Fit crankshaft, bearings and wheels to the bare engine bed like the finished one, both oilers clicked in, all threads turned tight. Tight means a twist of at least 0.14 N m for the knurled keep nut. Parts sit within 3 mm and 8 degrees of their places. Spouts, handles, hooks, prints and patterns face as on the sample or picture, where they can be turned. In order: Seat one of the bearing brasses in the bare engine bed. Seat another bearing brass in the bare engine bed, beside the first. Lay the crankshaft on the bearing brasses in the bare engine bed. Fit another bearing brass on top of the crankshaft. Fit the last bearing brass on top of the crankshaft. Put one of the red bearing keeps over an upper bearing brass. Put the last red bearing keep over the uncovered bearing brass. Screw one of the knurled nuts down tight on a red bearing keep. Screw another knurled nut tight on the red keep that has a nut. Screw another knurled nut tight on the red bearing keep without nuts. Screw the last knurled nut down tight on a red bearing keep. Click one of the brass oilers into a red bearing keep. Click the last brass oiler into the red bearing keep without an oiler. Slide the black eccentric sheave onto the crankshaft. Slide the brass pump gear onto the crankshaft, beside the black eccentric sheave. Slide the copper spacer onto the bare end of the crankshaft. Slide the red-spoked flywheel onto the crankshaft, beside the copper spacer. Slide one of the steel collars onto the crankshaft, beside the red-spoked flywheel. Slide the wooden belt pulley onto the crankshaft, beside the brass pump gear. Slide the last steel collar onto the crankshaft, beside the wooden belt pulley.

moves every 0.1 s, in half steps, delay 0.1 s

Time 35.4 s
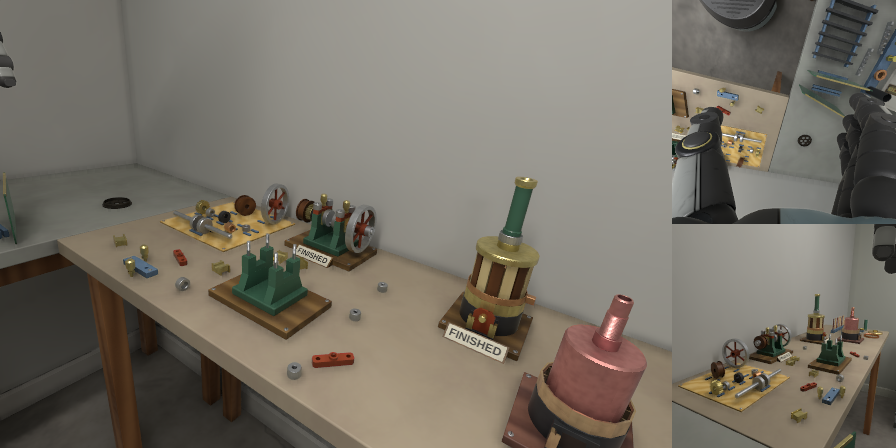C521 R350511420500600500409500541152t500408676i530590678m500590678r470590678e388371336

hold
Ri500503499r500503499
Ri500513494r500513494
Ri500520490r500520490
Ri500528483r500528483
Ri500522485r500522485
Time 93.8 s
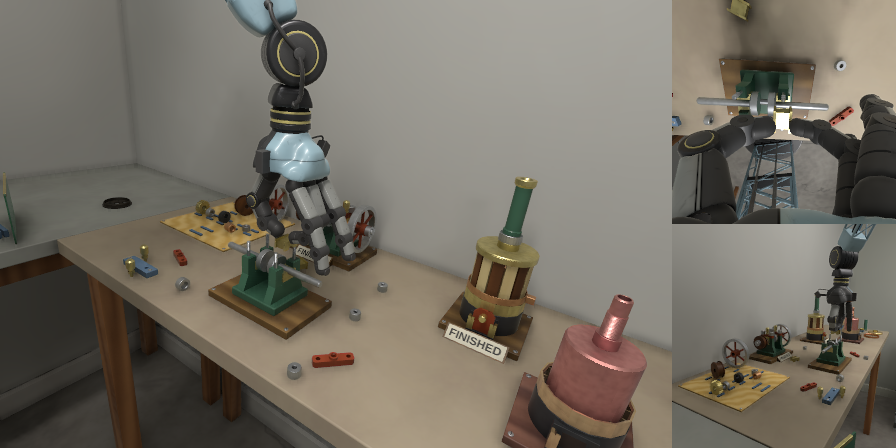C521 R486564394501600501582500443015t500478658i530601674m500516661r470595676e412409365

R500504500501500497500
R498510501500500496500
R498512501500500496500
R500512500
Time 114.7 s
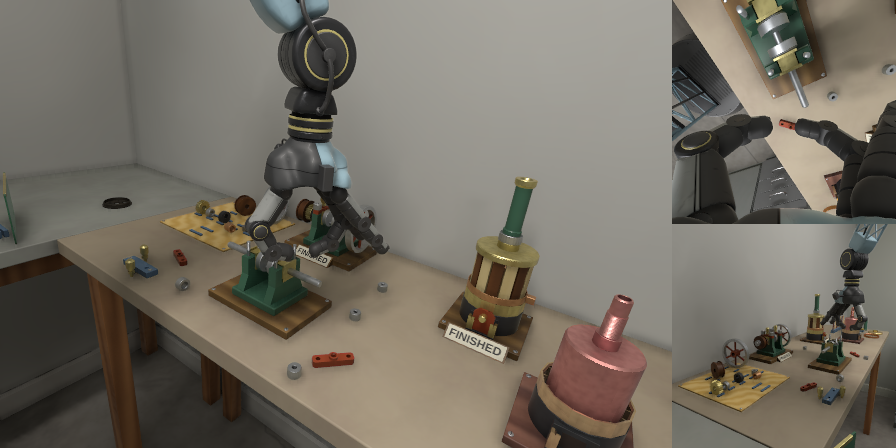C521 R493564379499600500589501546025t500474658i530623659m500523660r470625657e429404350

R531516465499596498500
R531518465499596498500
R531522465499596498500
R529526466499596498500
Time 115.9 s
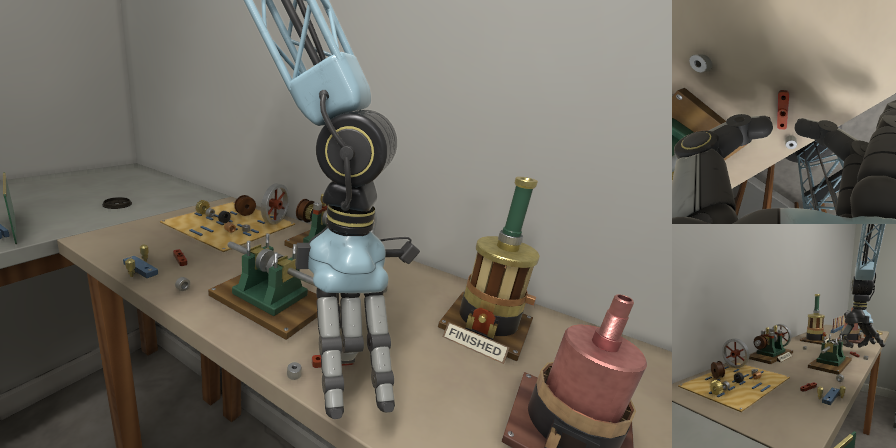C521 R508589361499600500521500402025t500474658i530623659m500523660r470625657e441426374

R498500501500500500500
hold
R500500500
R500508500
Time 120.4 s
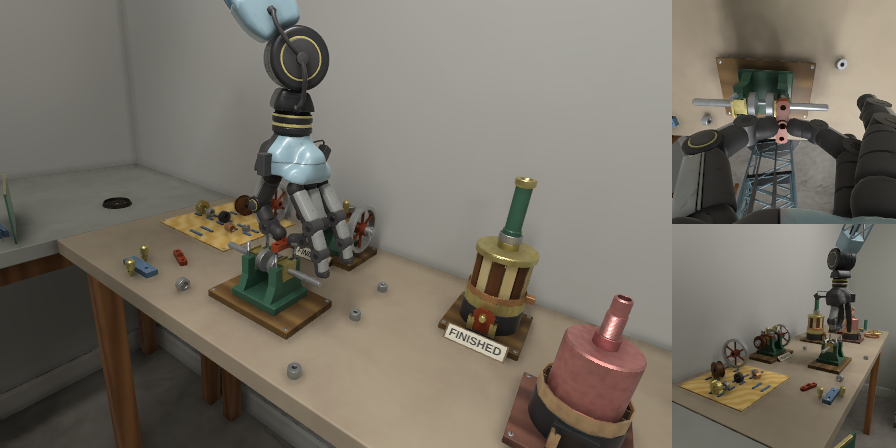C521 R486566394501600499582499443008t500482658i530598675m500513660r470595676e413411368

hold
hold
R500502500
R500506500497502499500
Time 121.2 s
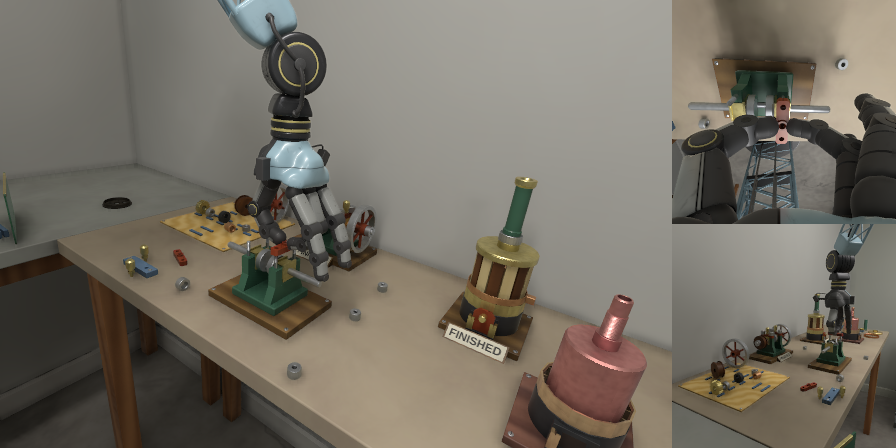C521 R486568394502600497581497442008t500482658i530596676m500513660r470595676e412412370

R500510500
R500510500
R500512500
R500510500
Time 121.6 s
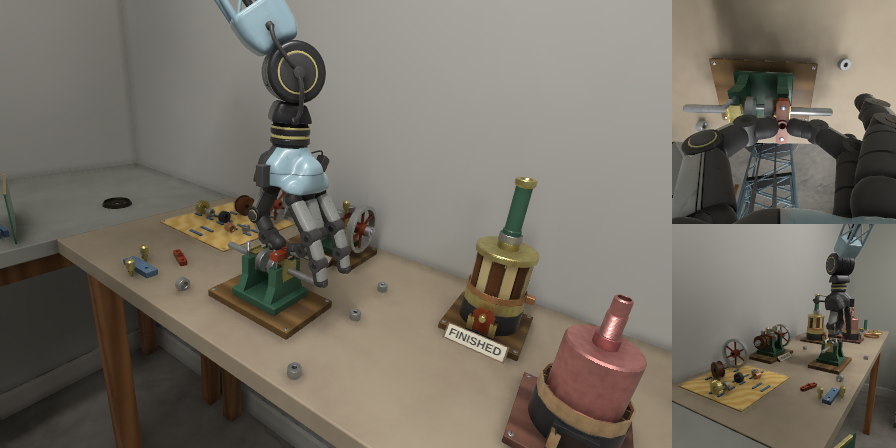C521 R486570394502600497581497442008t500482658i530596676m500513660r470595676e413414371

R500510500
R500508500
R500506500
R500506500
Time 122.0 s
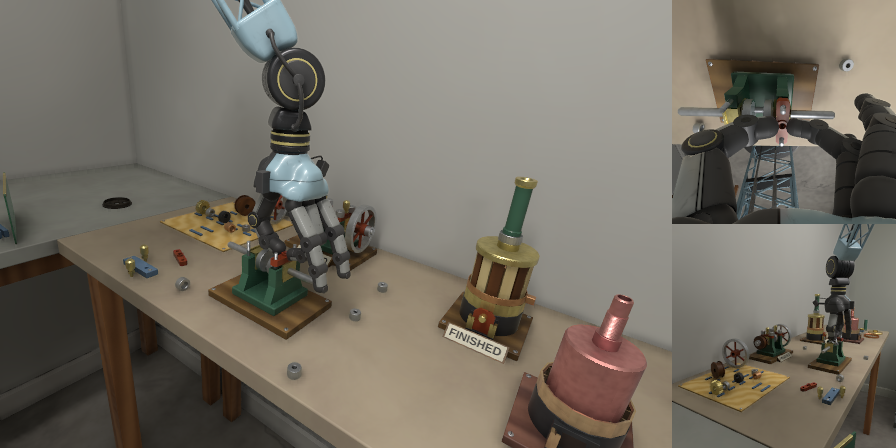C521 R486573394502600497581497442008t500482658i530596676m500513660r470595676e414415372

R500506500
R500500500
hold
hold
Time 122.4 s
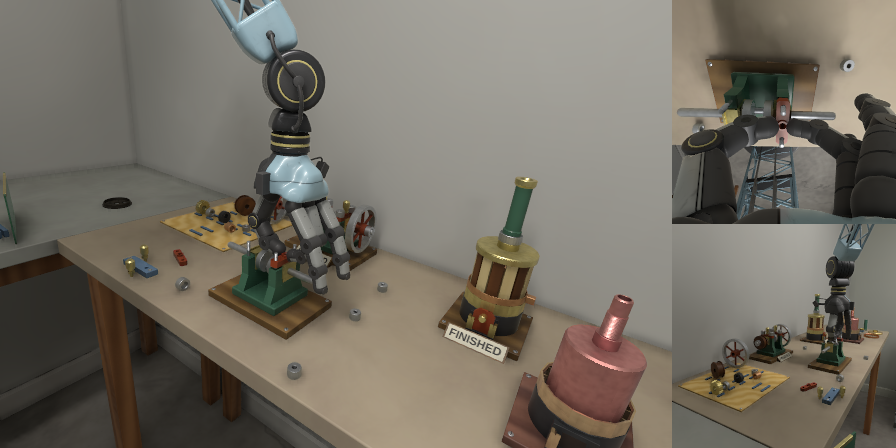C521 R486573394502600497581497442008t500482658i530596676m500513660r470595676e415415372

hold
R500500500
hold
Ri500499500m500494497
Rt500502499m500497499
Rt500499500i500501500m500501500
Ri500501500
hold
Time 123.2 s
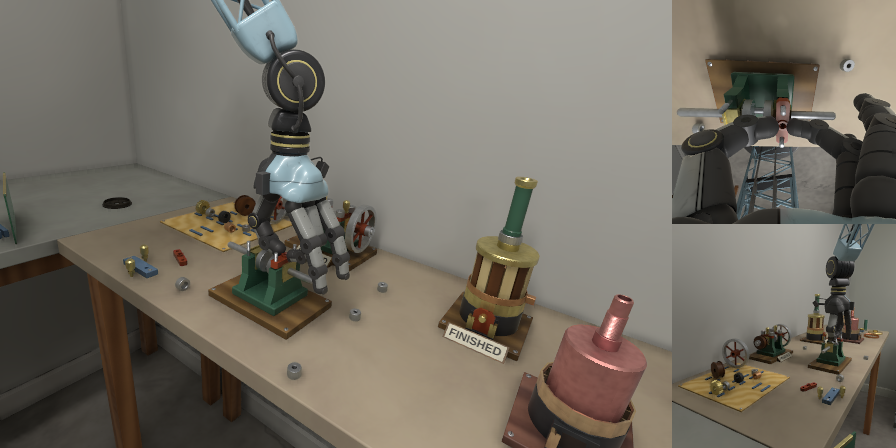C521 R486573394502600497581497442008t500481658i530595676m500513660r470595676e415415372

Rt500498500m500501499
Rt500496500m500503500
Rt500496500
Rt500496500
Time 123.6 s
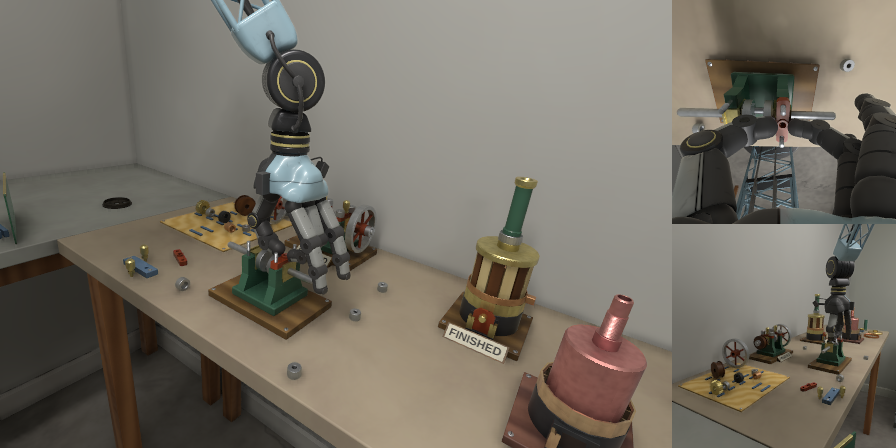C521 R486573394502600497581497442011t500480658i530596676m500514660r470595676e415415372

hold
R500498500
R500482500t500497500i500509495m500504500r500510495
R498462501t500501500i500517491m500502500r500519489
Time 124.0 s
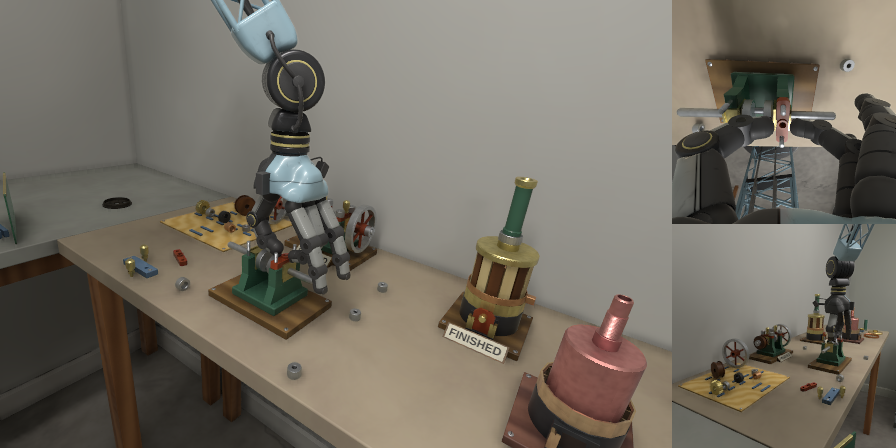C521 R486573394502600497581497442017t500476657i530596676m500517660r470595676e415415372

R481444510503488501500t500498500i500520488m500505500r500520488
R459436525503476501500i500516489m500504500r500518488
R435452540504464503500i500511491r500513491
R416480554505456502500t500499501i500508493r500508494
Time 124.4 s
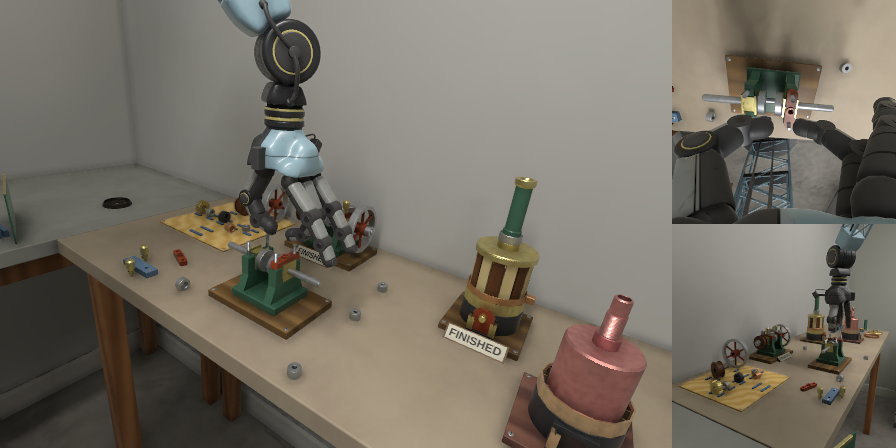C521 R484564396502600499585498447021t500476657i530613666m500521660r470613666e409408365

R410506560505450502500i500506495r500504497
R407516559508448502500
R409526558510446501500r500501499
R412532556510444501500
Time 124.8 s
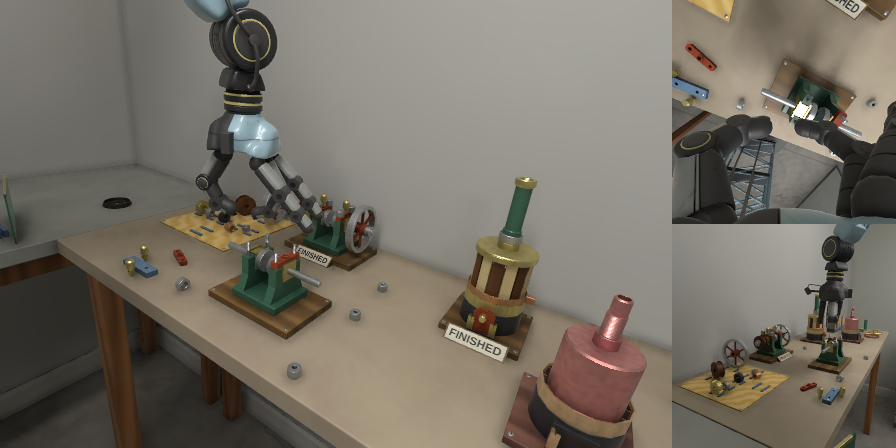C521 R466561407501600503597500478025t500474658i530624657m500523660r470624658e403404360

R412540556510442501500
R413546554511444499500
R418552551511448499500r500502498
R422560549511450499500
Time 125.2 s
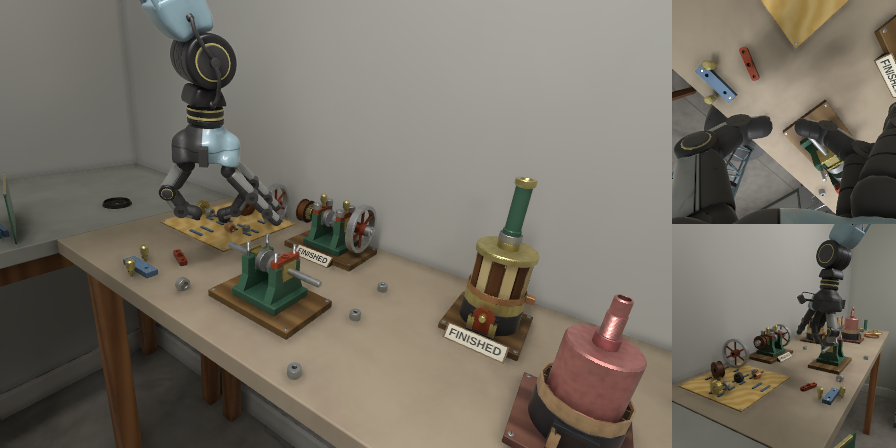C521 R444569421498600510597500525025t500474658i530625657m500523660r470623658e404406362

R434564542510456497500
R447566533508466498500
R466558521506476499500
R485548510506484499500
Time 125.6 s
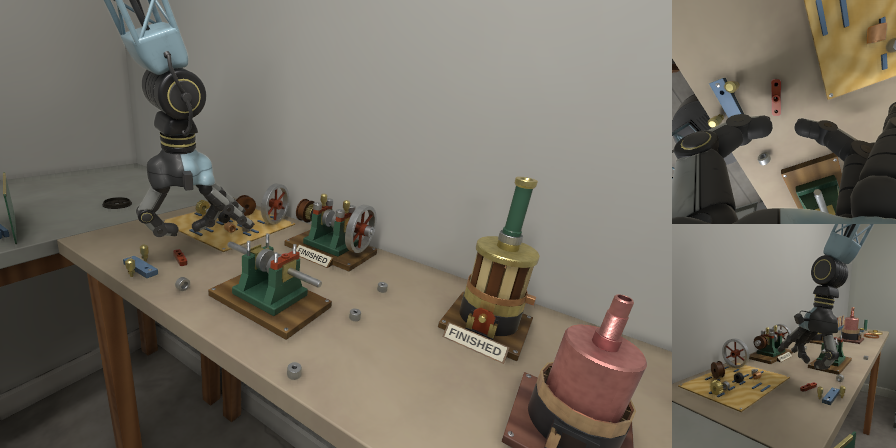C521 R430583430496599514583495555025t500474658i530625657m500523660r470623659e407412371

R495530503504492500500
hold
hold
hold
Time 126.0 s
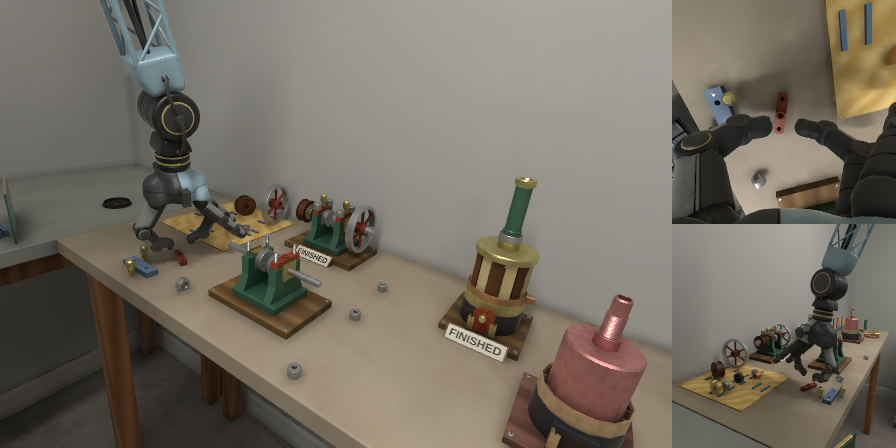C521 R427589432496599516579493561025t500474658i530625657m500523660r470623659e412416375

hold
R502512499496500505500
R504526498493498508500
R504532498495498507500
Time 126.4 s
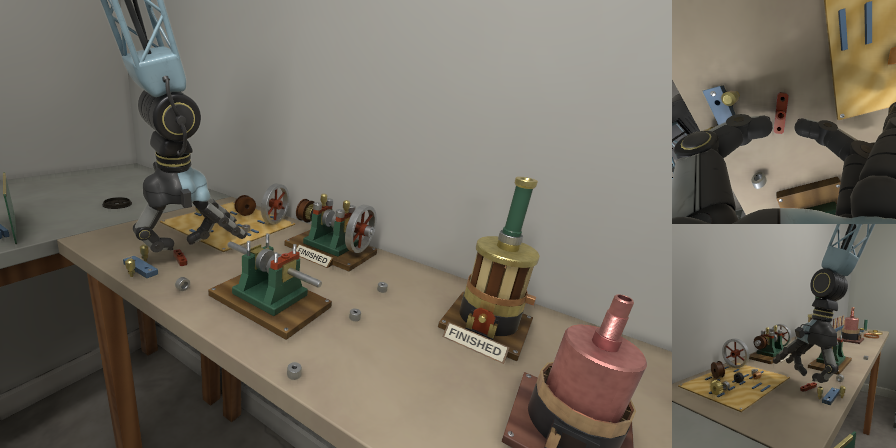C521 R427590432495599515579495561025t500474658i530625657m500523660r470623659e413417375

R502528499497498506500t500502500m500498500r500502498
R499520498t500505500m500495500
R502514499t500505500m500495500
Rt500505500m500495500
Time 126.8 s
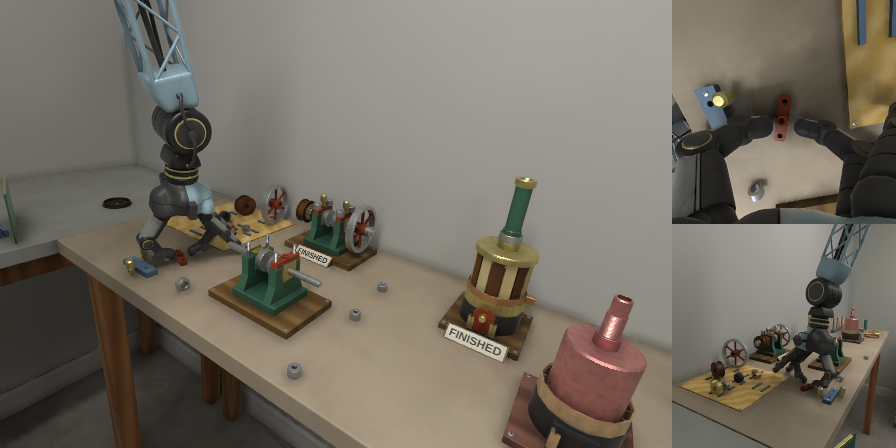C521 R428596431490599512578500562022t500476658i530625657m500521660r470622659e419422379

R498502501m500495500
Rt500498500m500495500
Rm500495500
R500500500t500499500m500499500
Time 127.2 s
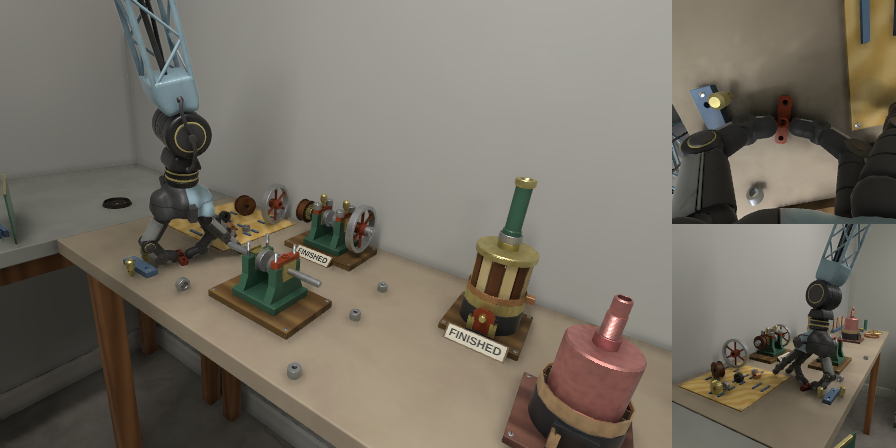C521 R428597431490599512578500562013t500480658i530625657m500516660r470622659e419422380

Rt500503499i500498501m500498498r500502498
Rt500505498i500494505m500495497r500498501
Rt500504498i500493506m500496497r500494505
Ri500492506
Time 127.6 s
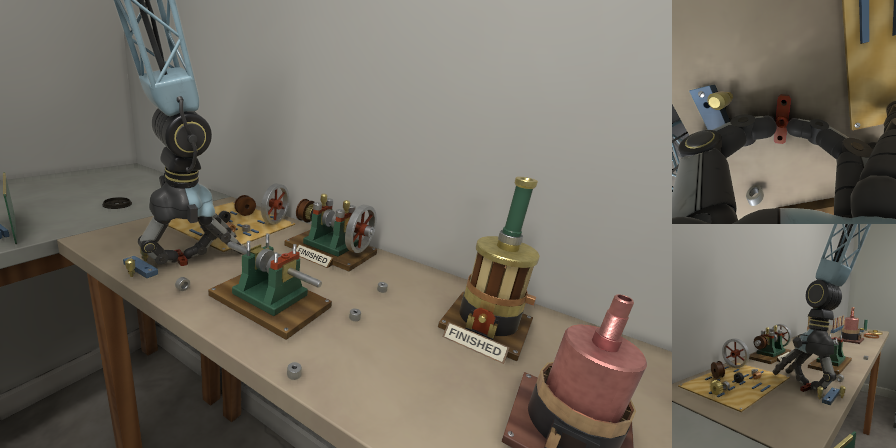C521 R428597431490599512578500562010t500479658i530622659m500513660r470622660e419422380

Rt500503499i500492506m500496498
Ri500492506r500496503
Ri500493505
Rr500496503
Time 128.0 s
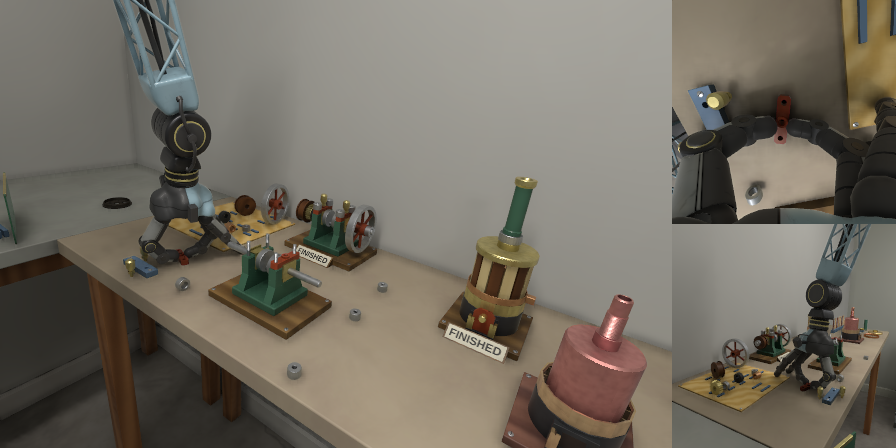C521 R428597432491599513578499562010t500480658i530614665m500513659r470619662e419422380

hold
R496500497
R496498497
R498496496e491498500
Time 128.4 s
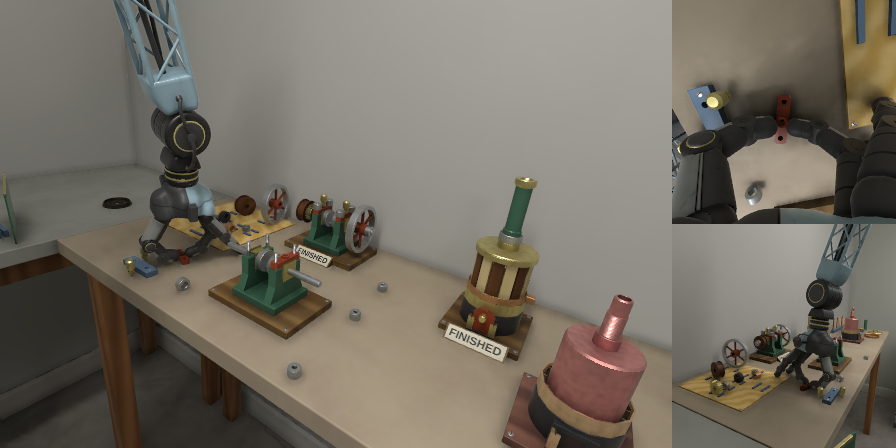C521 R428597432491599513578499562010t500480658i530611667m500513659r470617663e419422379

R499490498e490496499
R503478496498494501500
R512464493497482499500
R532448483498460496500
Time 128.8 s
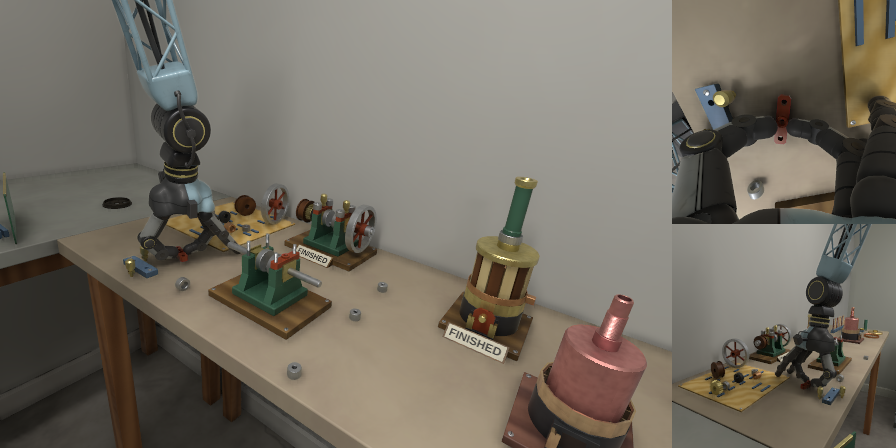C521 R428595431491599513578500563010t500480658i530609669m500513659r470613667e417420378

R548438472496440493500
R562438464494426494500
R566444462494418494500
R567450464494414497500
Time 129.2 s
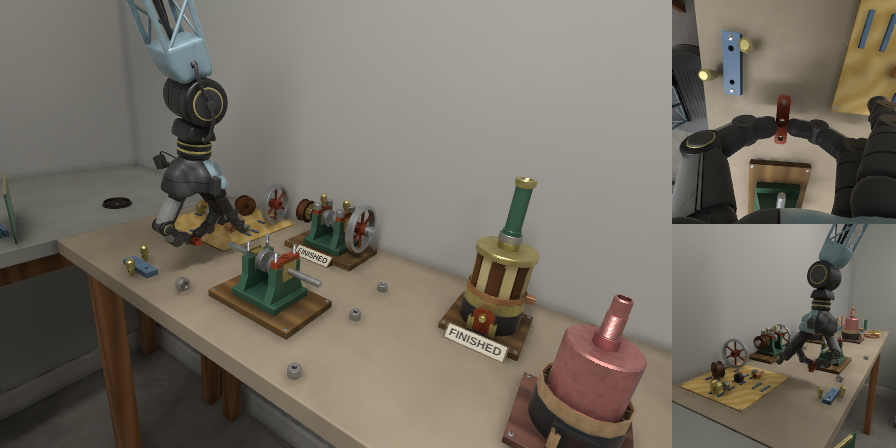C521 R437582426491599506545499589009t500480658i530608669m500513659r470611668e418413369

R566454462492412498500
R566458462493412499500
R568460461494414501500
R571462459493416504500
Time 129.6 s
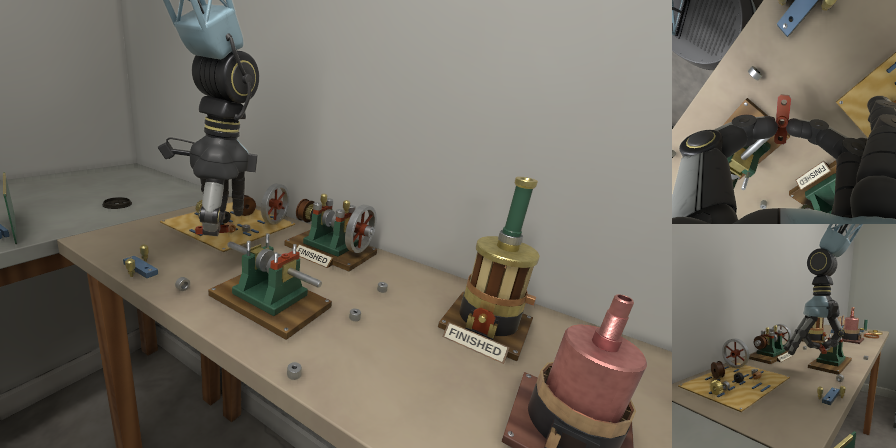C521 R449573418491600497489502599009t500480658i530608669m500513659r470611668e427409360

R573464458494418506500
R570474462494430506500
R562484464494444506500
R543500475496460505500
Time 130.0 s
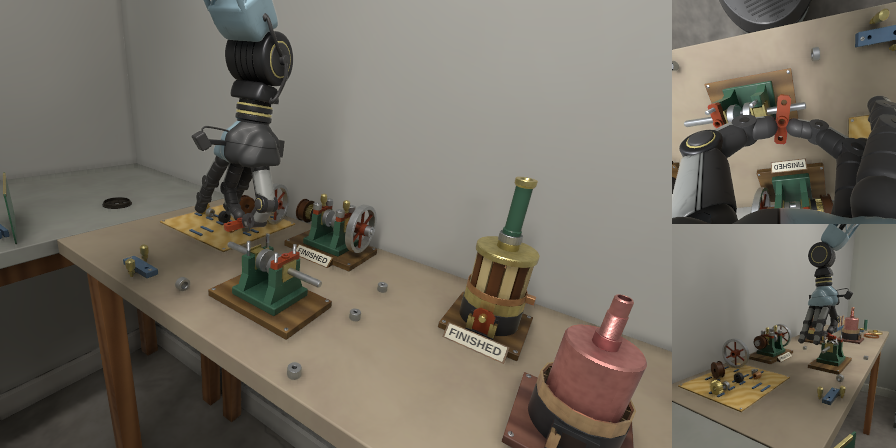C521 R466565408493599488429504570009t500480658i530608669m500513659r470611668e436407351

R525512484496476502500
R510512493498488501500
R504504498
hold
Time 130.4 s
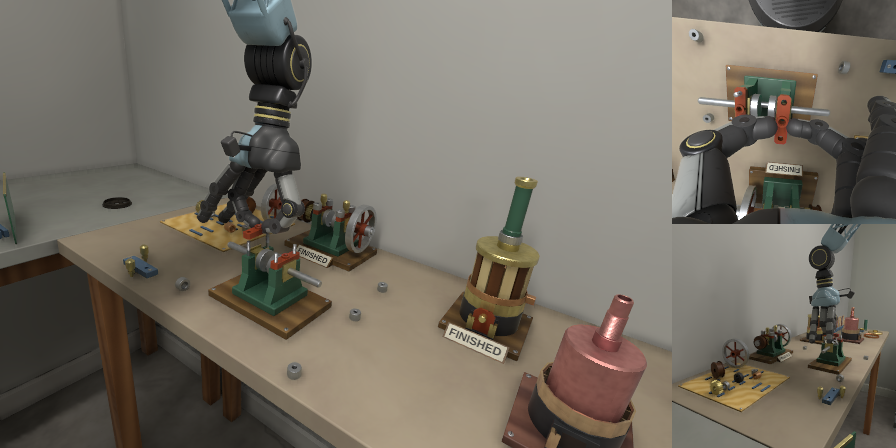C521 R473566404493598484415503553009t500480658i530608669m500513659r470611668e440409351

hold
Re492502507
R499504503496502500500
R499508503492502502500
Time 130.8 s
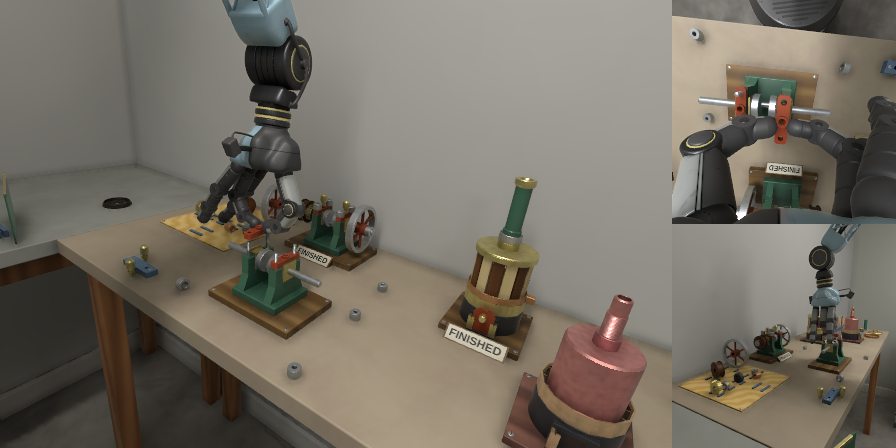C521 R473566404493598484416503553009t500480658i530608669m500513659r470611668e440409351

R499512503
R500512500
R499510498
R500510500
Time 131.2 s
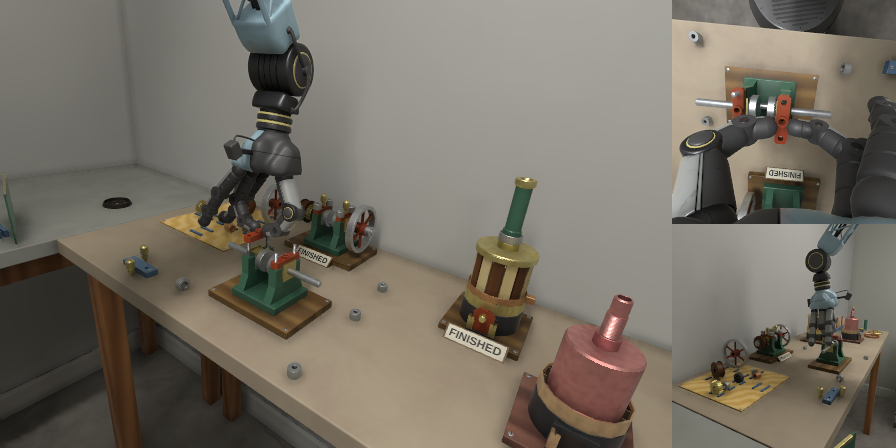C521 R473568405492598481416504554009t500480658i530608669m500513659r470611668e441411354

R500512500
R500512500
R500510500
R500510500
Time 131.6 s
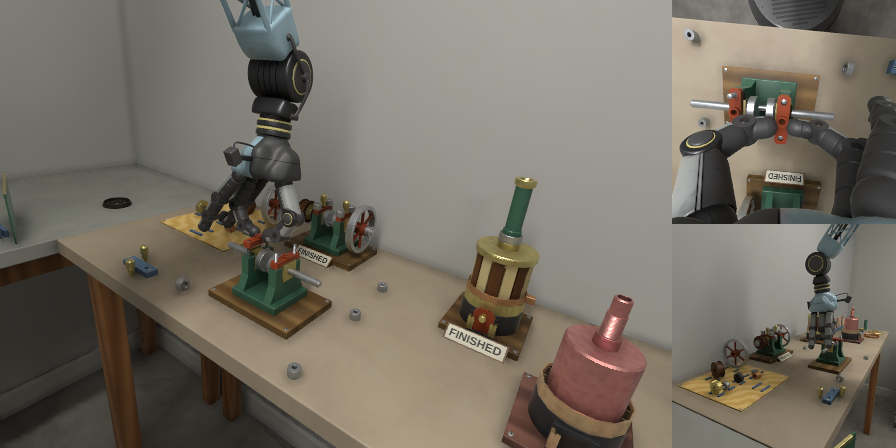C521 R473570405492598480416504554009t500480658i530608669m500513659r470611668e442413355

R499510498
R500508500t500504498m500496499
R500506500
R500506500
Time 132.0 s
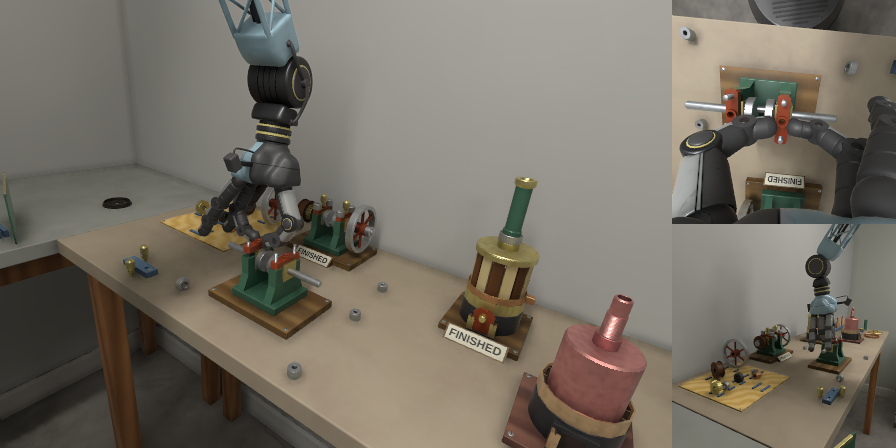C521 R473573405492598481416504554009t500480658i530608669m500513660r470611668e442414356

R500506500
R500506500
R500500500m500494498
hold
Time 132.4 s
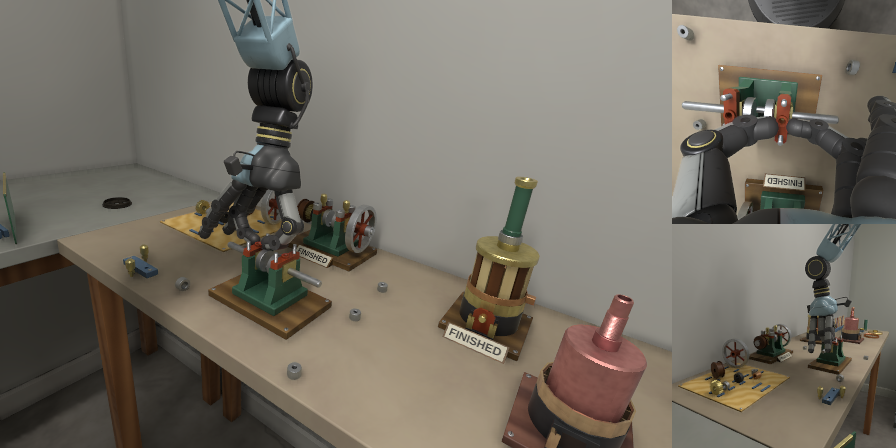C521 R473574405492598481416504554008t500481657i530608669m500513660r470611668e443414357

Rt500504499i500497502m500493497r500502498
Ri500495503m500492496r500501499
Rt500505498i500494503r500501500
Ri500494503m500491496r500501499
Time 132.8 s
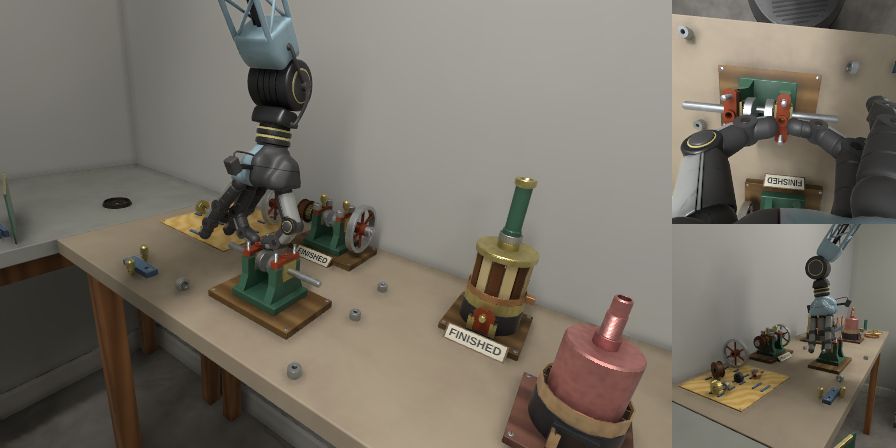C521 R473574405492598481416504554008t500481657i530606671m500513661r470609670e443414357

Ri500495503
Rt500502499i500499500m500496498r500499500
Rt500499500i500503498m500500499r500497502
Ri500504498m500501500r500496503
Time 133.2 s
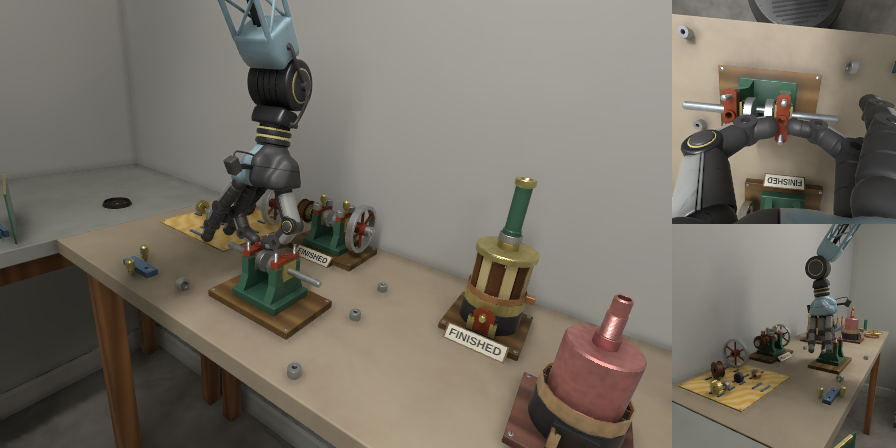C521 R473573405492598481416504554008t500481658i530600674m500513661r470609669e443414357

Rt500499500m500501500
Rt500498500m500502500r500499501
Rt500497500r500502499
Rt500496500m500504500
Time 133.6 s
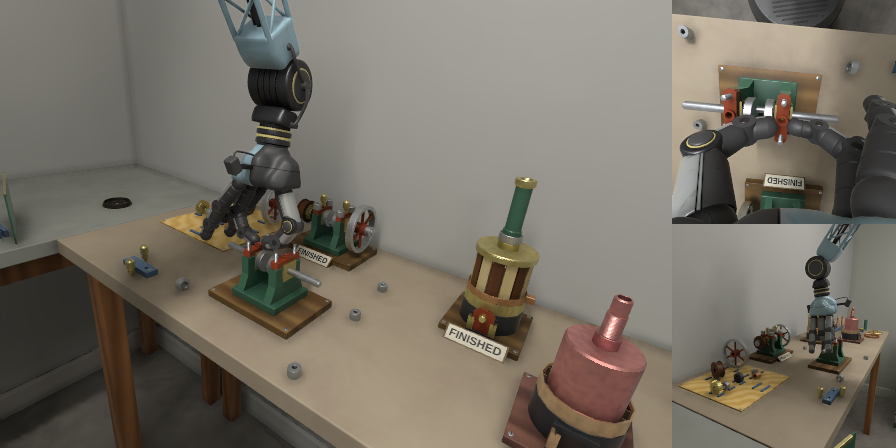C521 R473574405492598481416504554010t500480657i530604672m500514661r470606672e443414357

hold
Rm500503500
hold
R499486498t500497500i500505497m500504500r500504497
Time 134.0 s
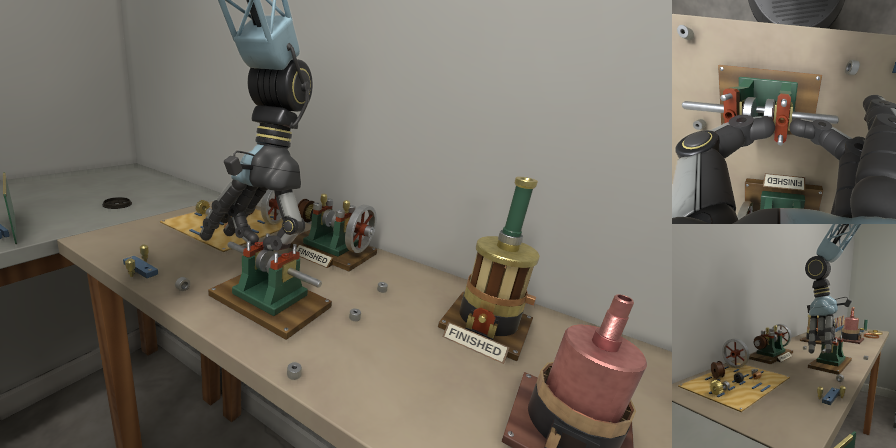C521 R473574405492598481416504554017t500477657i530604672m500517660r470608670e443414357

R499466498t500500501i500512492m500502500r500508494
R504446486t500497501i500515490m500504500r500511492
R514434467504498498500t500495501i500513490m500505500r500509494
R527444440506494499500t500496500i500509493
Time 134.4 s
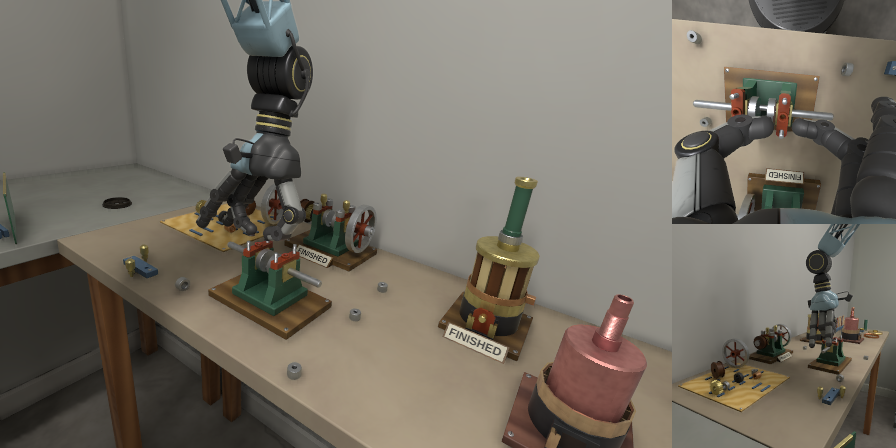C521 R473567404492598481416504554021t500476658i530615665m500520660r470612668e441411353

R538472414508492498500t500499500i500504496r500506495
R544504404508494498500i500505496r500508493
R544522404510494497500i500504496
R540534406510492497500i500504496
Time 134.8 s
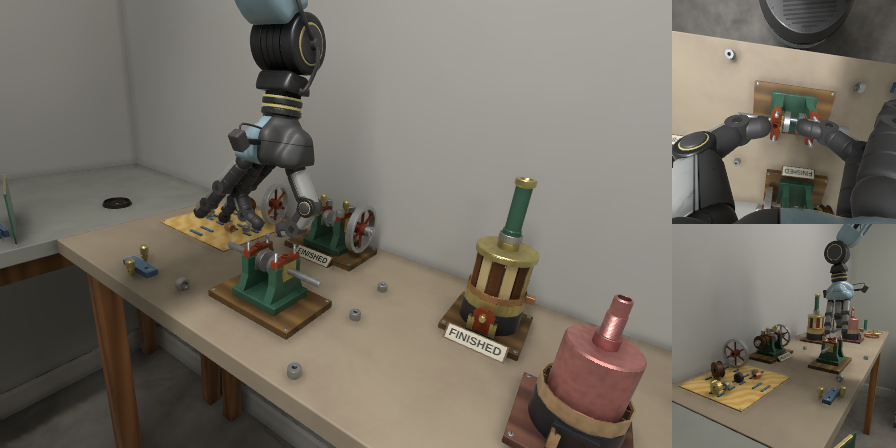C521 R480561387495599486414502550028t500473658i530621660m500524661r470621660e439403339

R538544407510490497500i500502498
R537554412510492497500
R535562417509494495500
R531566431509494495500
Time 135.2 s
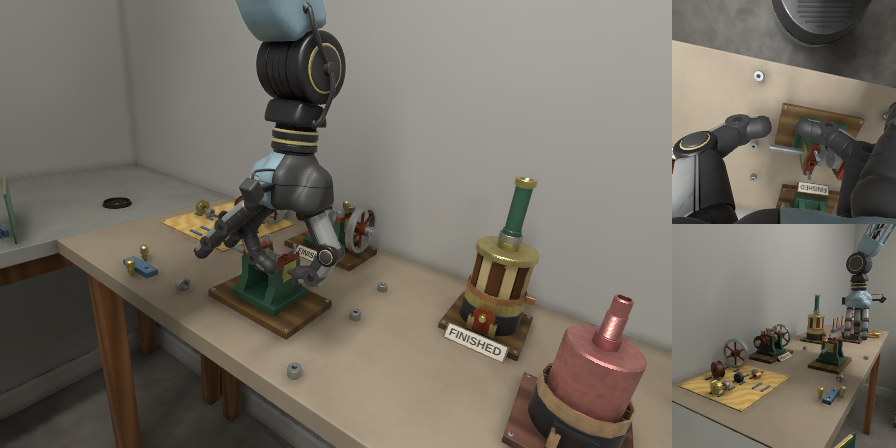C521 R489570368497600494411500545028t500473658i530625657m500525661r470624657e446403330

R523566446507494496500
R515560465505496497500
R508550482
R502530492502498499500
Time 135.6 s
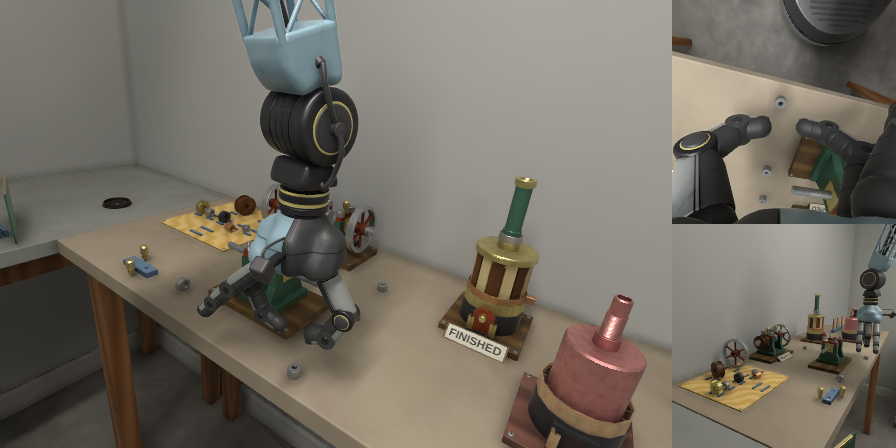C521 R494584356499600499409500541028t500473658i530625657m500525661r470624657e458409327

R499512498
hold
hold
R500502500
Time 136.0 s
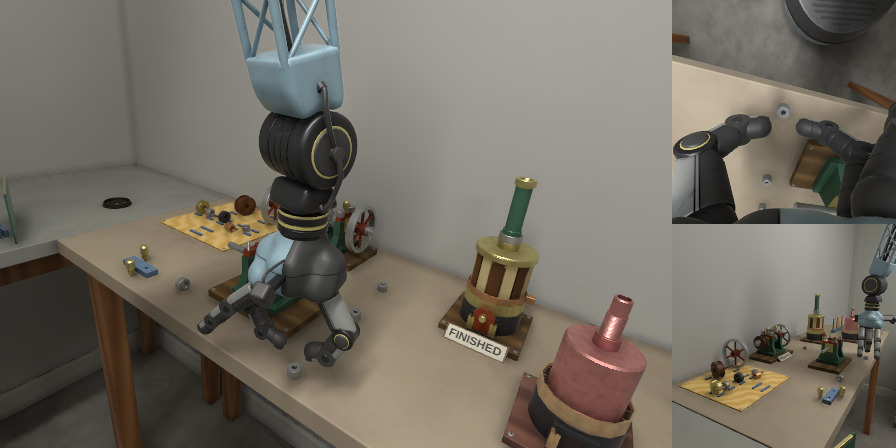C521 R494588355500600500409500540028t500473658i530625657m500525661r470624657e461411328

R500512500
R500522500
R500526500
R500526500499500498500t500502500m500498500
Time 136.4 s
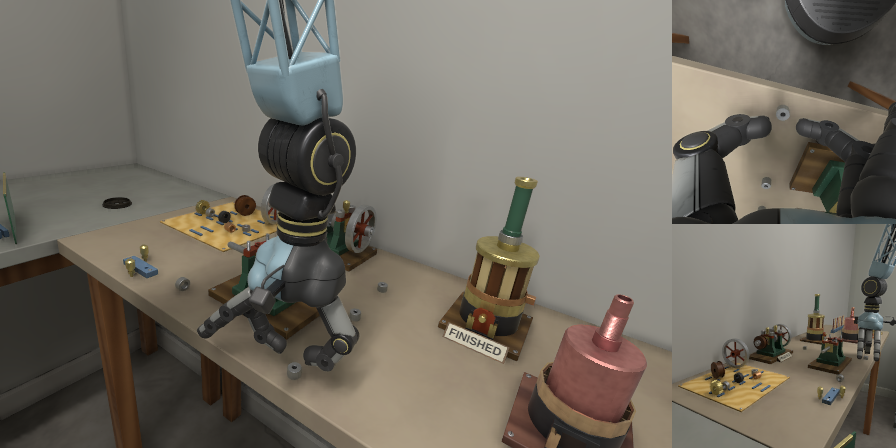C521 R494590355500600500408500540028t500473658i530625657m500525661r470624657e463413329

R500520500t500505500m500494500
R498512501
R499506498t500504500m500494500
Rt500503500m500494500
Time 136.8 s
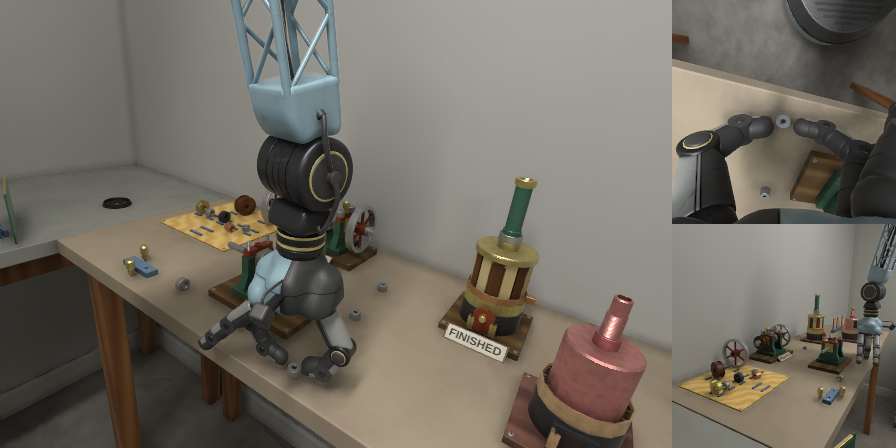C521 R494595355501600500409501540020t500476658i530625657m500520661r470624657e465416333

R500502500t500503500m500494500
Rt500503500m500494500
Rt500504500m500499500
Rt500501499i500499501m500497498
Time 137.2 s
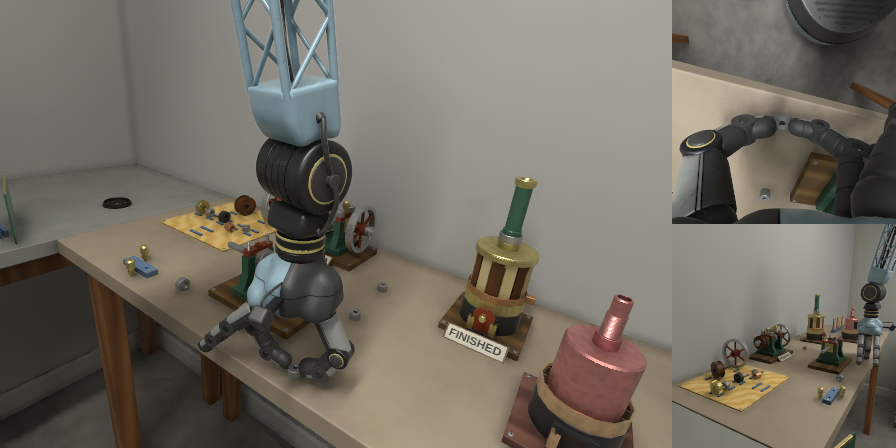C521 R494595355501600500408501540012t500479658i530625657m500515661r470624657e466416333

Rt500502497i500495504m500494496r500495504
Rt500503497i500493506m500491495r500493506
Rt500504497i500492506r500492506
Rt500505497i500492506m500491496r500492506
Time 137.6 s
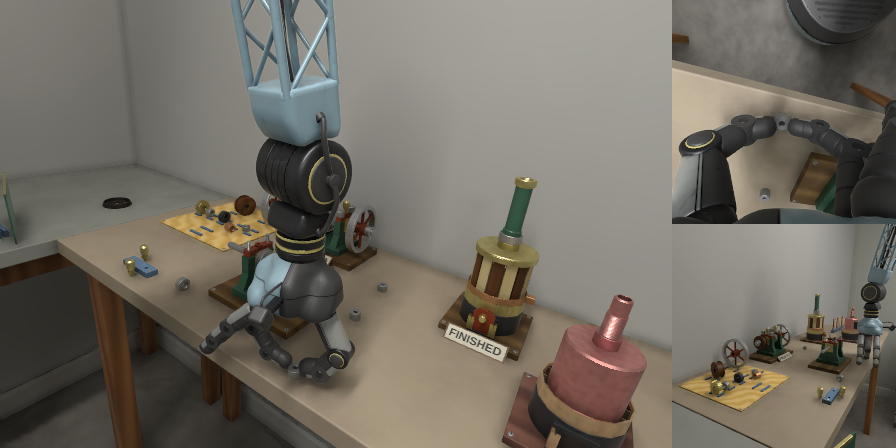C521 R494595355501600500408501540012t500479658i530621660m500514660r470621660e466416333

Ri500492506r500492506
Ri500492505r500492505
Ri500492505r500492505
Ri500492505r500492505
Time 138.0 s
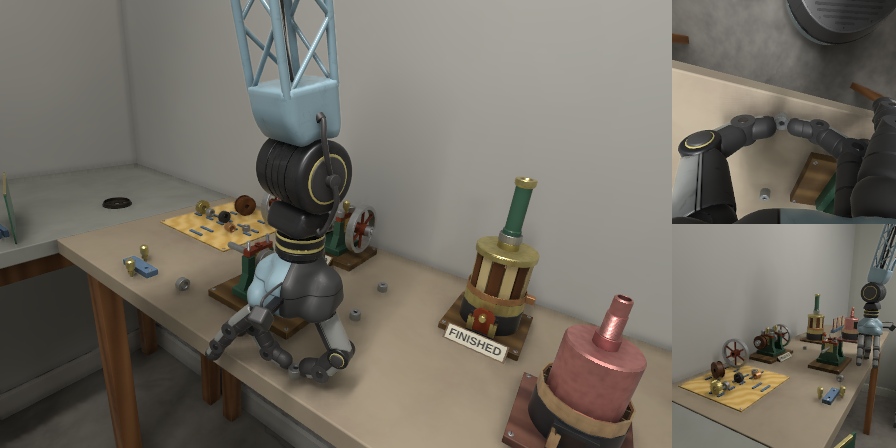C521 R494595355501600500408501540012t500479658i530611667m500514660r470611667e466416333

R500496500t500505498i500492505m500492496r500492505
R500494500i500492505r500492505
R500492500i500492504r500492504
R500490500r500493503
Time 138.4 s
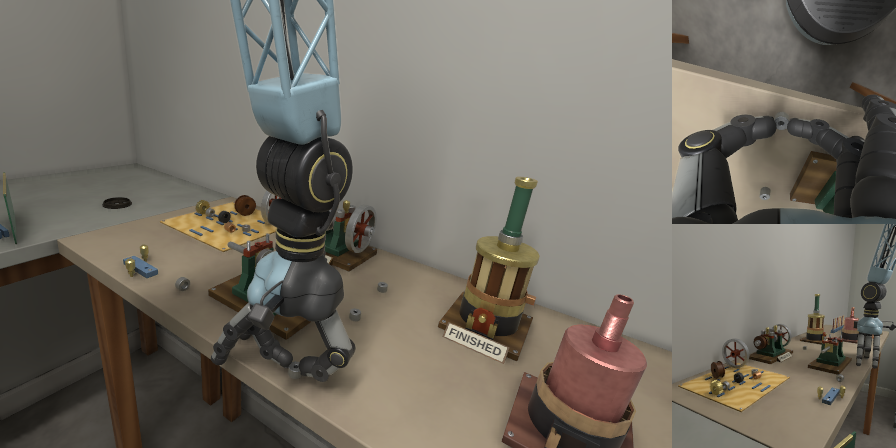C521 R494595355501600500408501540012t500479658i530601673m500514660r470603672e465415333

R500478504500494500500r500495502
R498462513500486500500i500498501r500497502
R496446530500470500500r500498501
R493436549500452500500
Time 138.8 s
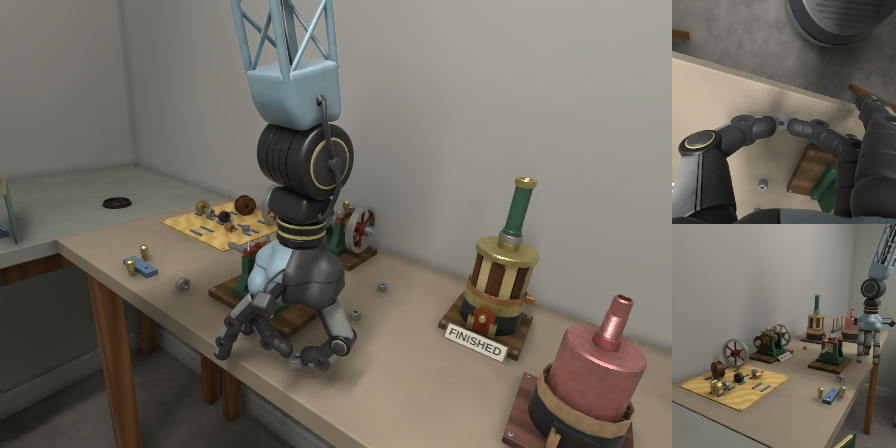C521 R494590356501600500407501536012t500479658i530596676m500514660r470596676e462412330

R491434564500438500500e461470482
R491436573499430498500e468476488
R489440581499424498500e479484486
R489444581498422501500e489490488
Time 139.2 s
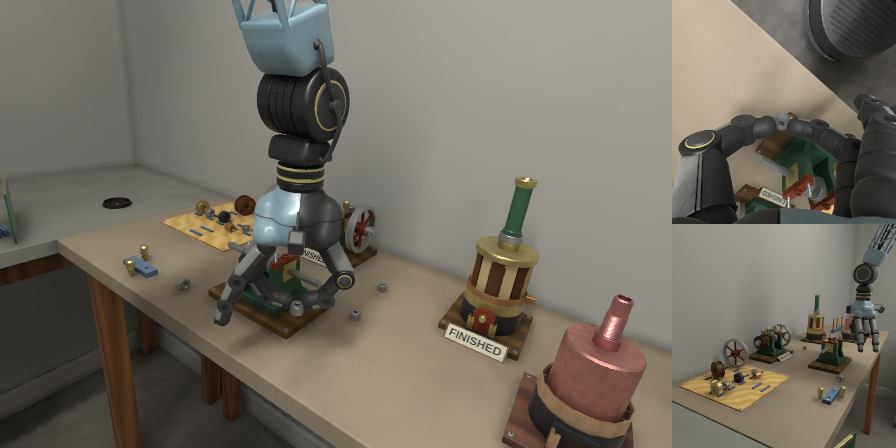C521 R492576369501600500400501493012t500479658i530595676m500514660r470594676e454406326

R490448583498424501500
R490452583500430500500
R490466578500442500500
R490478567500454500500
